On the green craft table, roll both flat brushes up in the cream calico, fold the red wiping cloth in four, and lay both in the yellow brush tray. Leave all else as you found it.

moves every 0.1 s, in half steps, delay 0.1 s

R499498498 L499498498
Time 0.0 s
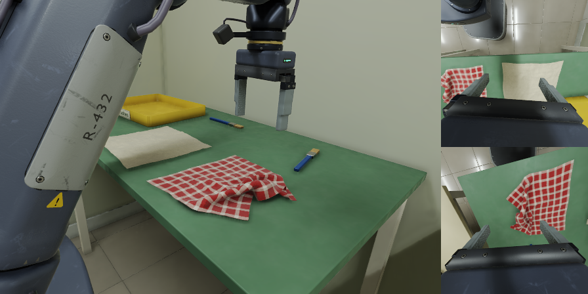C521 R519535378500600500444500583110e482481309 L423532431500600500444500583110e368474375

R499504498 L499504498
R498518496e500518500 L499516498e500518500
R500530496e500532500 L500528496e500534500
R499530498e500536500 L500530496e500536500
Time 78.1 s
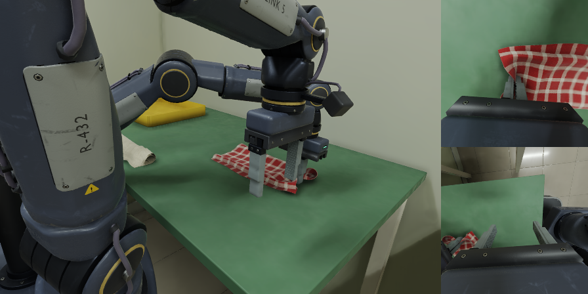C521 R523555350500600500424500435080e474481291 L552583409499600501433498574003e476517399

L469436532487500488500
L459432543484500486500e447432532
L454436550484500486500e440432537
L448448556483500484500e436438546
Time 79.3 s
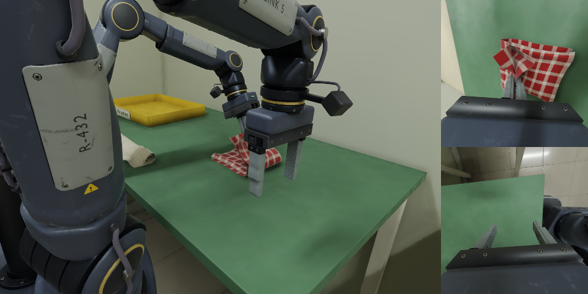C521 R523555350500600500424500435080e474481291 L523568441532587463442549564003e440488428

L457546544483500484500
L463540537487500488500
L471534531491500491500
L479524520495500494500
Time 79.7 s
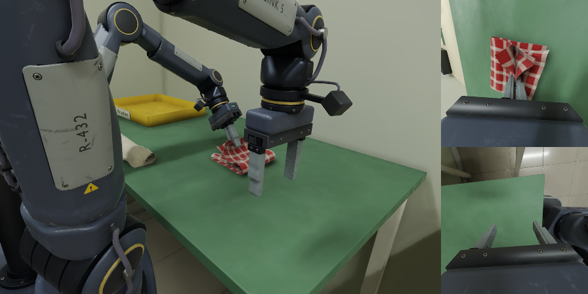C521 R523555350500600500424500435080e474481291 L515577450541579454447562558003e435491439

L485516514495500496500
hold
L496502502
hold
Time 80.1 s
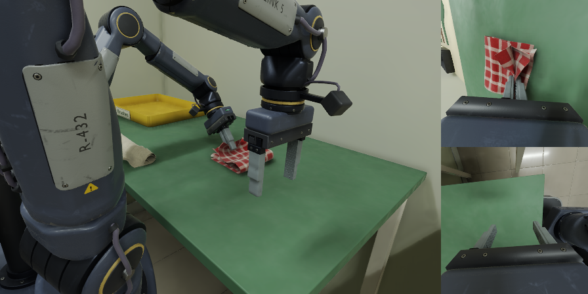C521 R523555350500600500424500435080e474481291 L512580453543576452449565557003e434492443

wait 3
L499498498
hold
hold
L499498498
hold
hold
L499500498500500500515
hold
hold
L497498499
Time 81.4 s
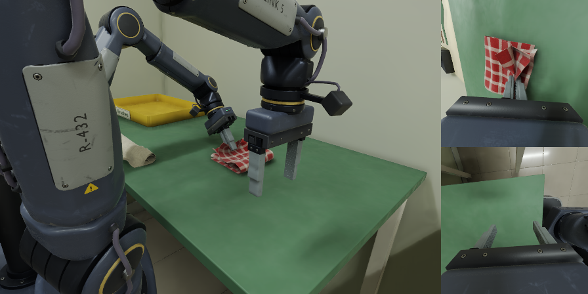C521 R523555350500600500424500435080e474481291 L512581453543577452449564557003e434493443

hold
hold
L496496502500500500508
L490494507
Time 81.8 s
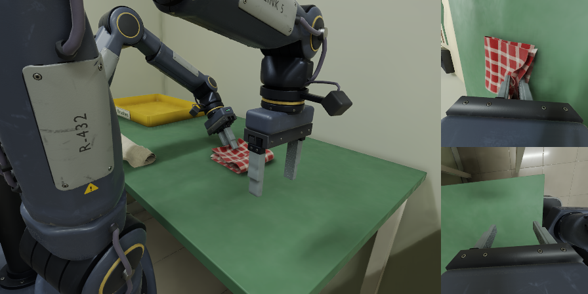C521 R523555350500600500424500435080e474481291 L512581453543576452449564557025e434492443

L484492517
L477486525503500501500e492494497
L473474527507500505500
L479456520516500514500
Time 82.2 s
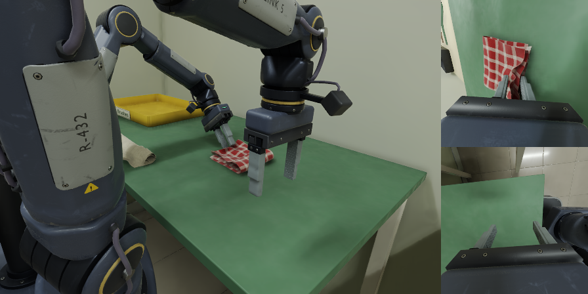C521 R523555350500600500424500435080e474481291 L509578457542577453448563557026e432492443

L496450500525500523518
L522454473533500530500
L547464447538500535500
L563476430538500535500
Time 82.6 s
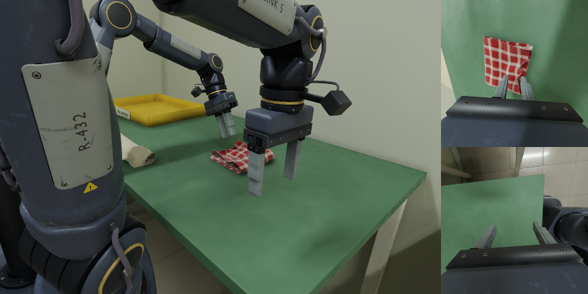C521 R523555350500600500424500435080e474480291 L510569455527591470439541568026e433487434

L566486423537500533500
L568488423536500531500
L557490435532500527500
L541492452523500519500
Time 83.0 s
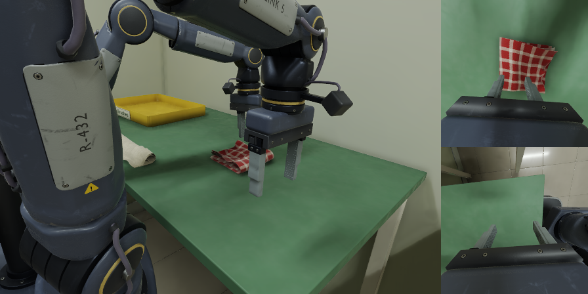C521 R523555350500600500424500435080e474480291 L525566439504600495433506574044e448490417

L520494474513500512500
L508498489
hold
hold
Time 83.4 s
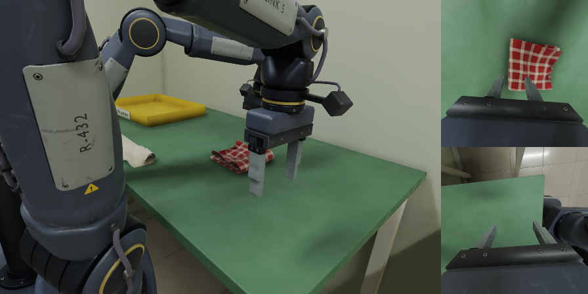C521 R523555350500600500424500435080e474480291 L529565434496600504433494574044e457495409

hold
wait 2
L496498502
hold
hold
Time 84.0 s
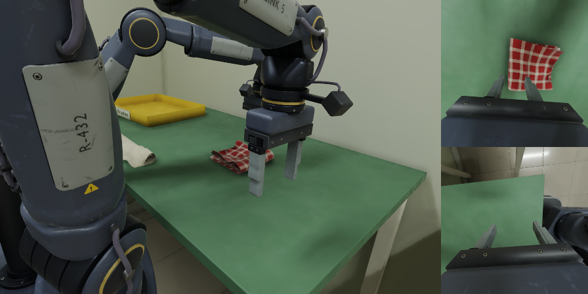C521 R523555350500600500424500435080e474480291 L529565434496600504433495574044e457495409

hold
L498514501
L501534502e511508495
L503560501e519516493
L507574501
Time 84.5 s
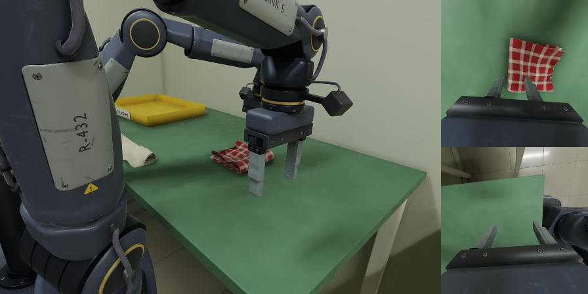C521 R523555350500600500424500435080e474480291 L529568435496600504433495574044e458496409

L505570502
L503554501
L500534500
L497518499
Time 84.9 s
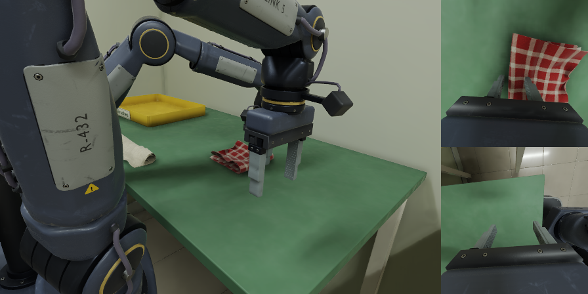C521 R523555350500600500424500435080e474481291 L531582435496600504433495574044e462500409

hold
hold
L498502501500502500460
L497502499500502500460
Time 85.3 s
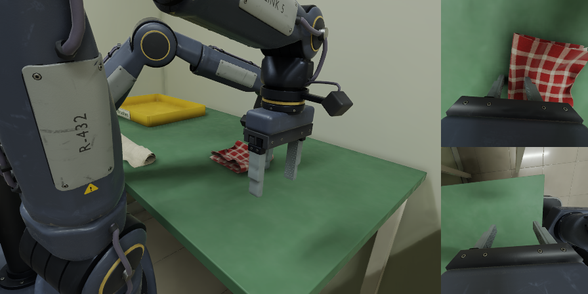C521 R523555350500600500424500435080e474480291 L531584435497600504433495574044e463500409

L497502499499500498460
hold
L497502499500500500460
hold
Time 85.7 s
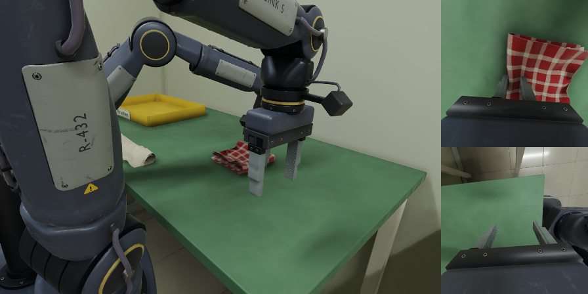C521 R523555350500600500424500435080e474480291 L531584435497600504433495574020e462500409

hold
hold
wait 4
R510498488 L494490505
R522498473 L491474509
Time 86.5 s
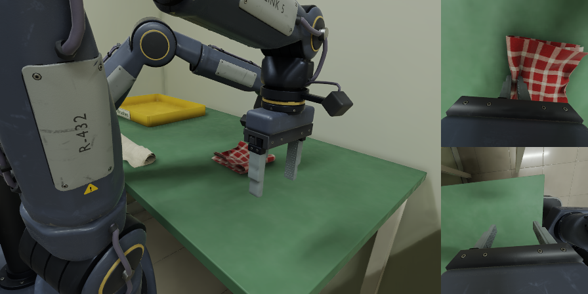C521 R523555350500600500424500435080e474480291 L531584435497600504434495575012e462500409

R542498450 L489448510
R556498433 L486424512
R566498423 L483408515498500501500
R568500423 L481406521
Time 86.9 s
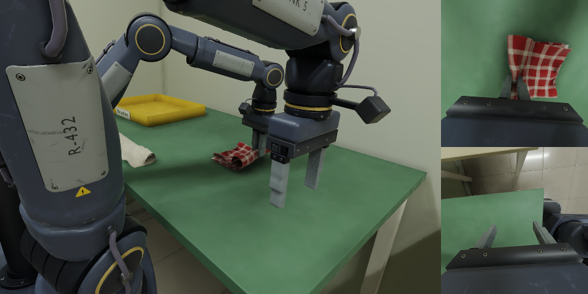C521 R532555340500600500424500435080e473481290 L529575437497600504434495575012e459497410

R570500422 L479404524
R571498419 L473400527
R569498420 L469406532
R568498423 L461420538
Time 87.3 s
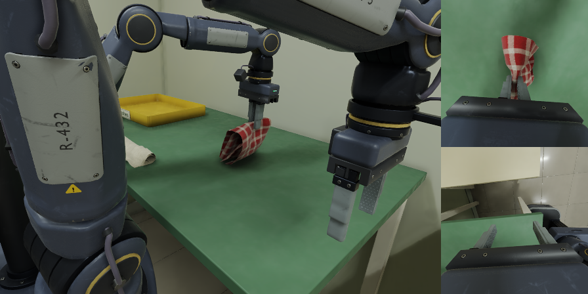C521 R547555323500600501424500435080e476480295 L525554441497600503434495575012e453493413

R570498422 L448444551504498503500
R568498423 L434466565505498504500
R562498428e558510542 L426482571505498504500e463480516
R554498439 L422488576505496504500e462482517
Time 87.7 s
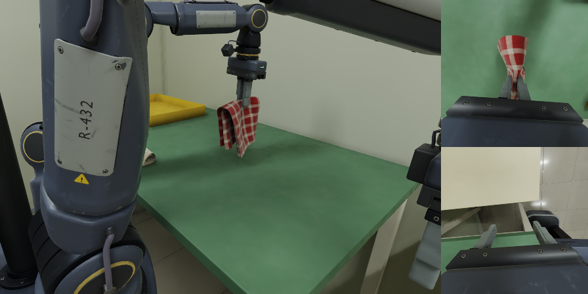C521 R562555307500600501424500435080e485480302 L515542452495600505433493574012e447489417

R533498463 L422490576505496504500e464484518
R515500481 L422490576505498504500
R504498494 L422490576505498504500
L422490576505496506500
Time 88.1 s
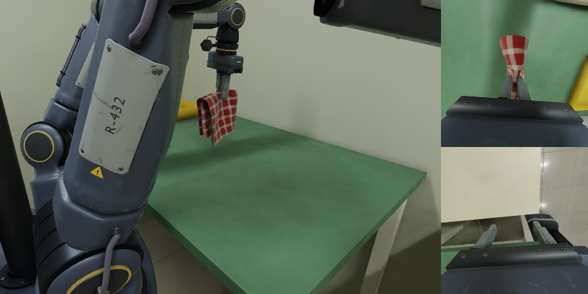C521 R570555298500600501424500435080e494483307 L499540468492599508432489572012e438485420

L422490576505496506500
L424490575505498504500
L425490572505498504500
L427490569506496504500
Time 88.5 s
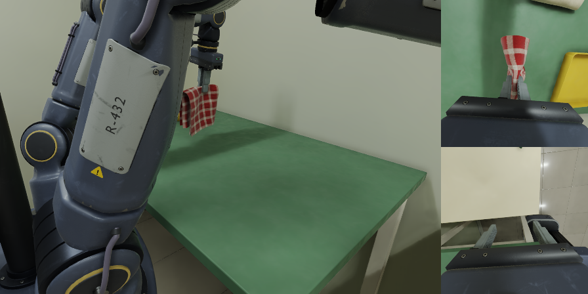C521 R570555297500600500424500435080e494483307 L483538484488599511431484571012e431483426

L442492554
L463494537504498503500
L482496518
hold
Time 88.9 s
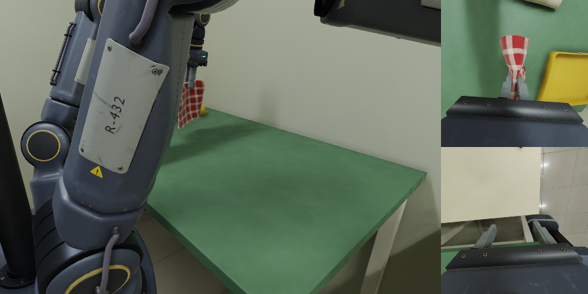C521 R570555298500600500424500435080e494483307 L472536495486598513430481569012e428483429

hold
hold
hold
hold
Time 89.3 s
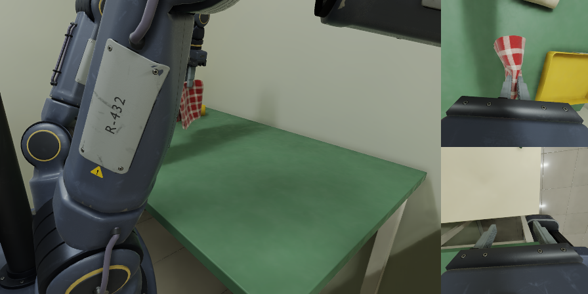C521 R570555298500600500424500435080e494483307 L471536496485598514430480568012e428483429

hold
hold
hold
hold
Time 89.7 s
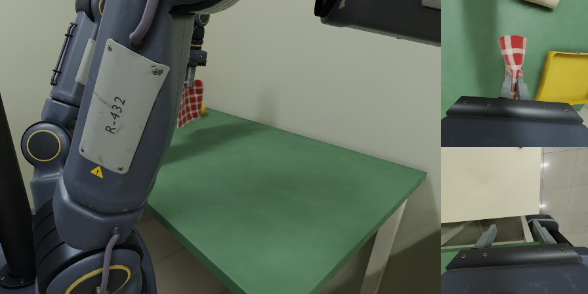C521 R570555298500600500424500435080e494483307 L471536496485598514430480568012e428483429

B500503500
B499510500
L497500499 B498519500
B497527501
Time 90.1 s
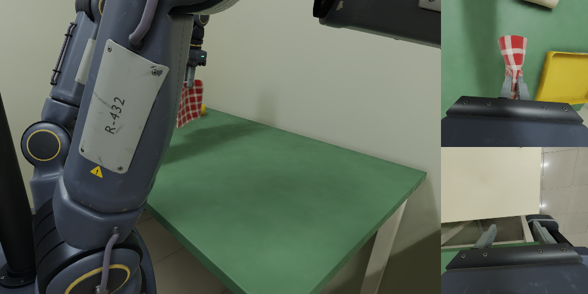C521 R570555298500600500424500435080e493483308 L470536497485598514430480568012e427483431

B497533501
B496541501
B495547501
B494553501
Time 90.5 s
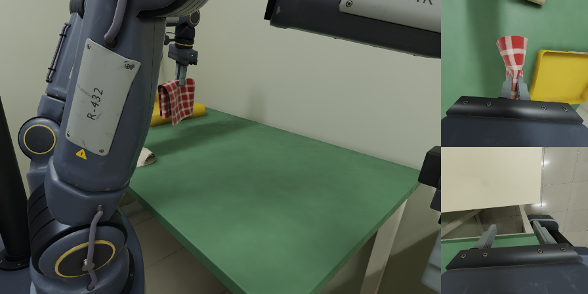C521 R561555309500600500424500435080e484483319 L461536508485598514430480568012e418483441

B494559501
L495500503 B494562501
B494566502
B493571502
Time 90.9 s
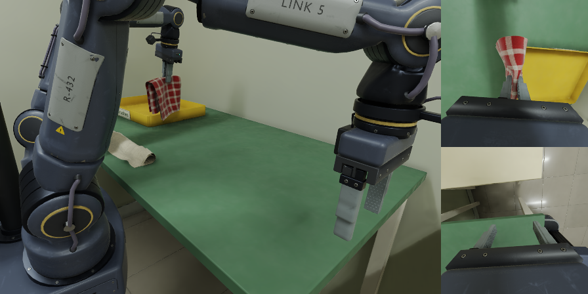C521 R545555329500600500424500435080e468483338 L445536526485598514429480568012e402483459

B493571501
B492573501
B492573502
B493571502
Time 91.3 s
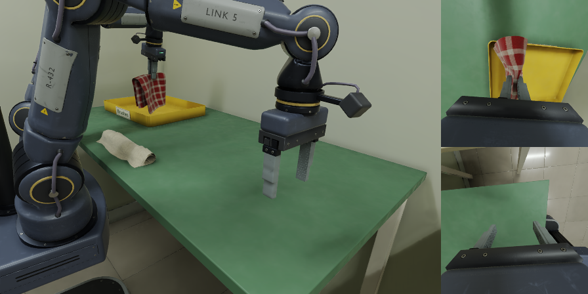C521 R526555352500600500425500434080e449483361 L425536550485598514429480568012e382483483

B493572501
B493570501
B493566502
B494562502
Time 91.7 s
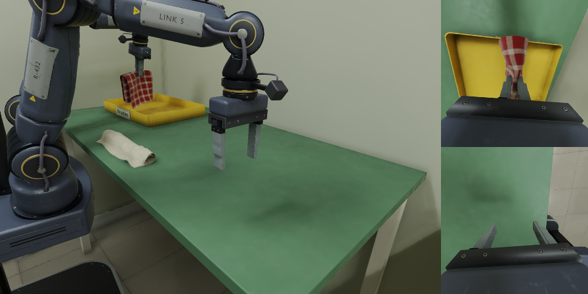C521 R506555376500600500425500434080e430483384 L404536573485598513429480567012e362483505

B495555501
B495551501
B495545501
B496537501
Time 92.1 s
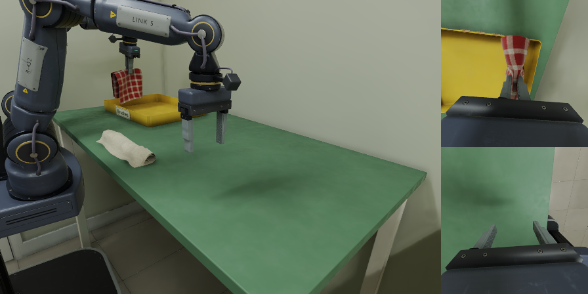C521 R491555395500600500425500434080e414483403 L388536592485598513429480567012e345483524

B497531500
B498522500
B498515500
B499507501
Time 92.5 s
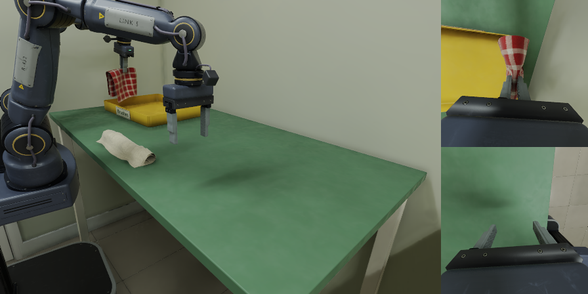C521 R482555406500600500425500434080e405483414 L378537602485598513429480567012e336483534

hold
hold
hold
hold
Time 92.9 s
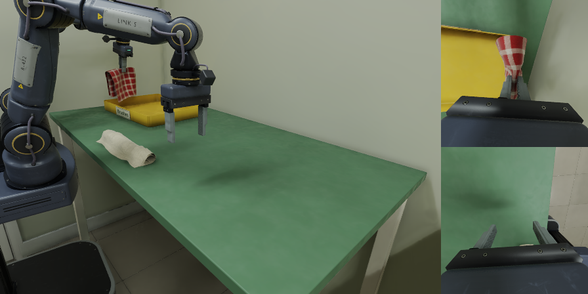C521 R481555407500600500425500433080e404483415 L377536603485598513428480567012e335483536

hold
hold
hold
hold
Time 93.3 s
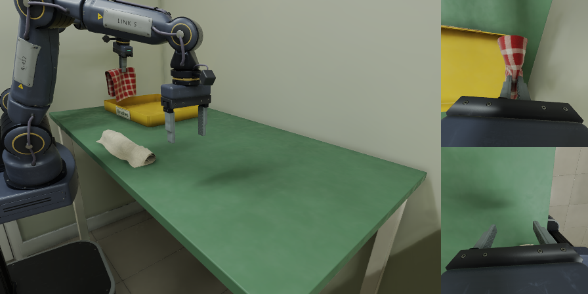C521 R481555407500600500425500433080e404483415 L377536603485598513428480567012e335483536

hold
hold
hold
hold
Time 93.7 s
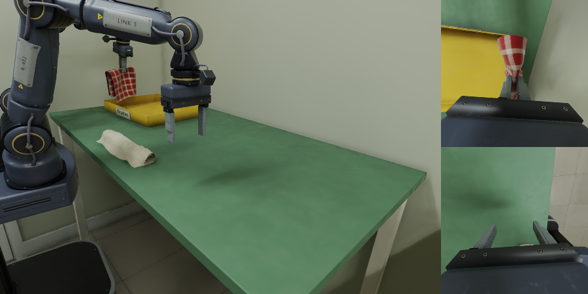C521 R481555407500600500425500433080e404483415 L377536603485598513428480567012e335483536

L504510495504502503500
L514526493508502507500
L525544487514504515500
L533558481518504518500
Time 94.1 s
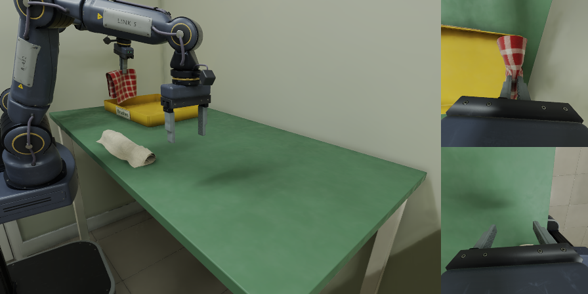C521 R481555407500600500425500433080e404483415 L378539603483597516430477567012e336483535

L538564469519504520500
L539560462518502518500
L544554455514500513500
L551548450509500509500
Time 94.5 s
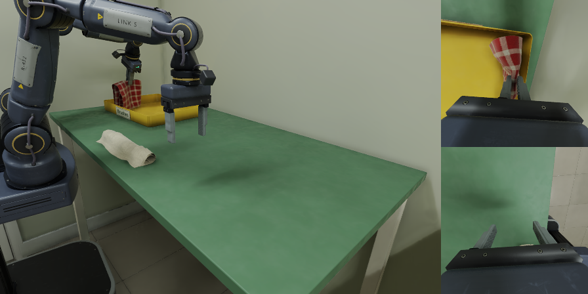C521 R481555407500600500425500433080e404483415 L386552597470591529436459564012e346485529

L553542446507500505500
L554540443506500504500
L552540444505500504500
L553544446503500505500
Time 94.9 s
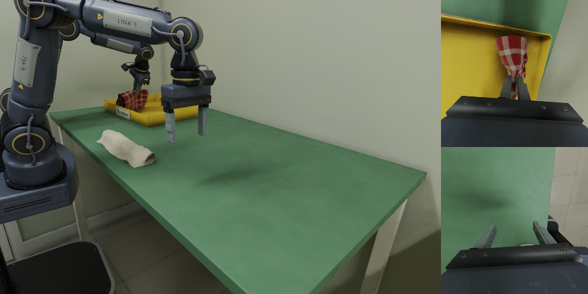C521 R481555407500600500425500433080e404483415 L398561586466587535438451561012e356489522

L551546447502500504500
L551546450504500503500
L543542453
L537538459
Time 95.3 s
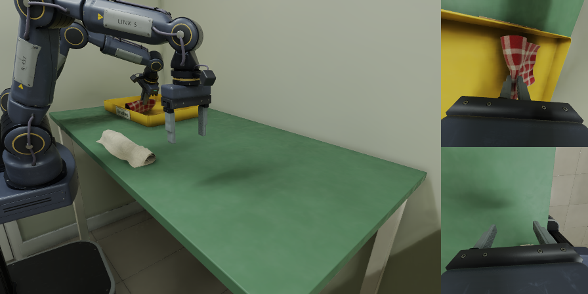C521 R481555407500600500425500433080e404483415 L409571575463585537440448560012e366496517

L534532465500500500500
L529528469
L522522477
L512514485502500499500
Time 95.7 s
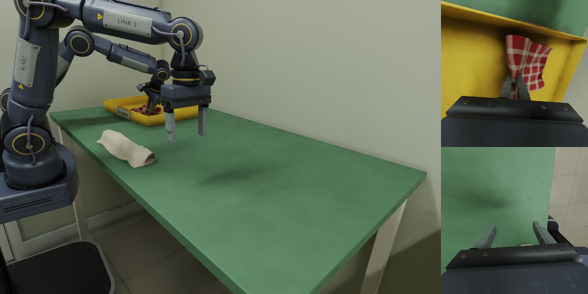C521 R481555407500600500425500433080e404483415 L417578567462585537440447560012e372502514

L504506494
L499502498500500500500
hold
L498498501
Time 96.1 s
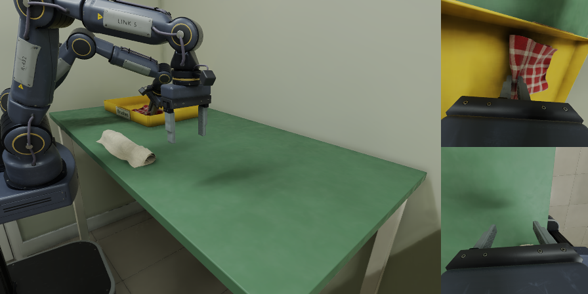C521 R481555407500600500425500433080e404483415 L419581565462584538440446559012e374503513

L498498501500500500510
L498498501500500500508
hold
hold
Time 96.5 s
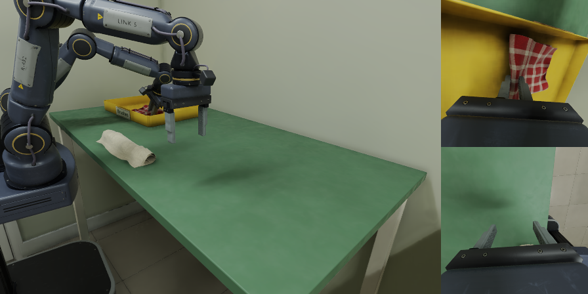C521 R481555407500600500425500433080e404483415 L419580565462584538440446559022e374504513

L497498499500500500505
L502496495
L510492488
L520484478
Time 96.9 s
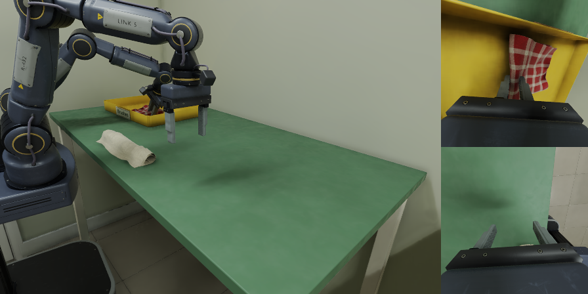C521 R481555407500600500425500433080e404483415 L420580564462584538440446559020e374504513

L527472473498500496500
L524448472487502488500
L516430474478504480540
L509428455472514481540e454452508
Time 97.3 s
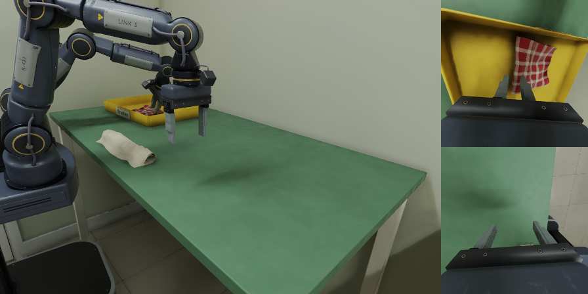C521 R481555407500600500425500433080e404483415 L425572558467588533438453563031e374504512

L502444429470530486528e453454495
L500468399472546494500
L497492380475554499500
L497502367477560503500
